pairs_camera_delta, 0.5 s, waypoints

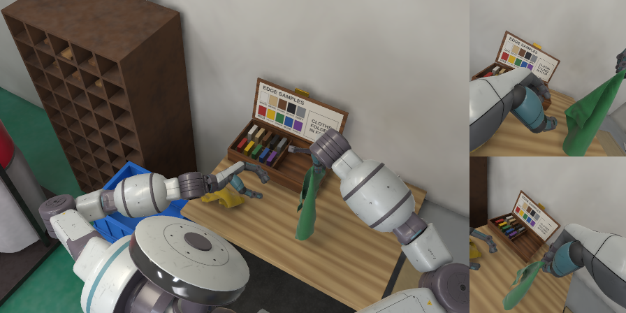R 265 30 1447, 1 64 77, 29 -74 61, 0, tips 20 49 154, 31 61 154, 7 61 154. L 92 105 1619, 86 48 18, -32 78 -53, 50, tips 22 -23 153, 30 -94 154, 6 -93 155. Base. Camera 1524, -1 -64 -77

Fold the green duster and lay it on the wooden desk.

R: position x=+0 y=+0 z=+0 rotation rx=-0.1 ry=+0.0 rz=+0.0 thumb thumb_x=+6 thumb_y=+35 thumb_z=-15 index index_x=-3 index_y=-21 index_z=-10 middle middle_x=+0 middle_y=-11 middle_z=-6 | L: position x=+3 y=+25 z=+12 rotation rx=-8.3 ry=+5.0 rz=-13.3 grip=-1 thumb thumb_x=+0 thumb_y=+0 thumb_z=+0 index index_x=-1 index_y=-1 index_z=+0 middle middle_x=+0 middle_y=+0 middle_z=+0 | base forward=+0 left=+0 turn_left=+0.0
